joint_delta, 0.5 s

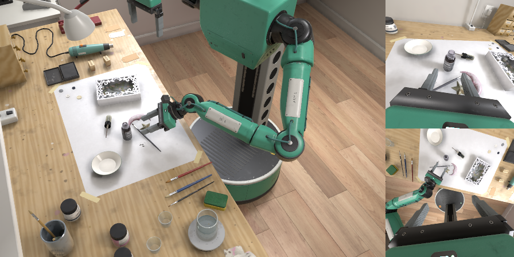R joints 135 28 -101 96 -50 97 -114, 493 -91 1232, 0 0 -100, 0 -100 0, 110. L joints 55 31 -76 115 17 -49 -129, 591 -46 864, 65 -60 -46, -67 -74 1, 58. Torso joints 568. Camera 1183 724 1915, -50 -44 -75, -67 75 0

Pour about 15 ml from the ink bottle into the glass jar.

L497495495481493520494500
